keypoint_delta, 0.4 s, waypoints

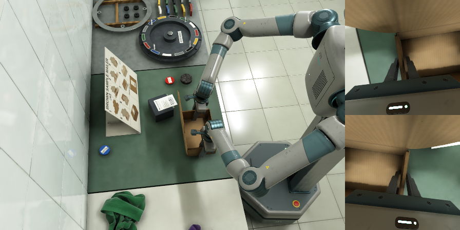R 115 1556 971, -17 99 -1, -11 -1 99, 26. L 144 1554 745, -17 98 -2, -11 0 99, 26. Base. Camera 2399, 0 85 53, 100 0 0

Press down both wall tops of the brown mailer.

R502494500499500501499500501 L502495499499500501499500501 B500500500
